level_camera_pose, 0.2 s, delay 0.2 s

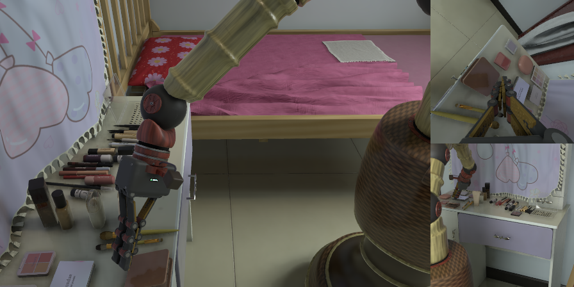R -163 550 403, -26 79 -55, -68 -55 -48, 0. Camera 607, 0 59 80, 100 0 0
R459638351474579445432445452000

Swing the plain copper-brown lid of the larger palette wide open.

R461636350475583451439447441040
